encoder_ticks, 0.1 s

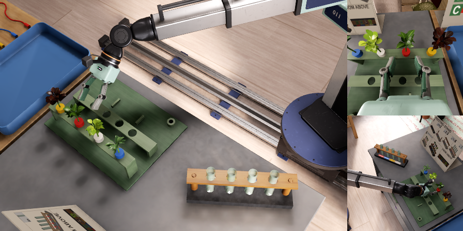R joints 21 85 192 195 44 -48 121, 1012 -241 150, 76 26 -59, 33 -95 0, 48. Torso joints 690. Base. Camera 1137 563 1164, -26 -50 -83, -85 53 -5
2285,3015,192,195,2547,1499,3424,48,690,0,0,2048

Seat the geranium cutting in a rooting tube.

2284,3005,195,198,2564,1518,3412,48,690,0,0,2048
